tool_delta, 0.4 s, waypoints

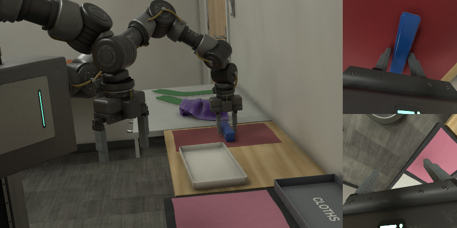R -125 329 998, 0 100 0, 65 0 76, 110. L 164 506 1680, 0 100 0, 100 0 5, 44. Base. Camera 532, -2 25 97, 100 7 0

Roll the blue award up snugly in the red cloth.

R500499500 L500563468500500500500 B500500500
